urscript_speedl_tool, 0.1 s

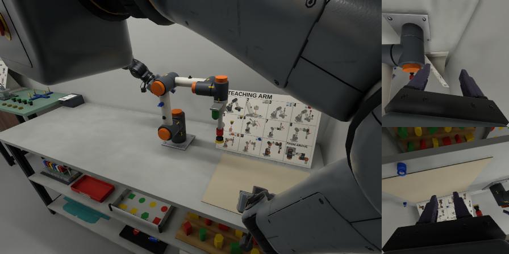R 165 490 385, 15 67 73, -95 -10 29, 38. L -131 367 981, 75 65 -13, 39 -27 88, 72. Base. Camera 585, -2 51 86, 100 5 0

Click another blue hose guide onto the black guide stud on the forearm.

speedl(in_tool([0.114, -0.190, -0.027, 0.06, 0.34, -0.31]), a=5) # right
rq_move(152) # right
speedl(in_tool([0.000, 0.000, 0.000, 0.00, 0.00, 0.00]), a=5) # left
rq_move(61) # left
set_base([0.000, 0.000, 0.00])
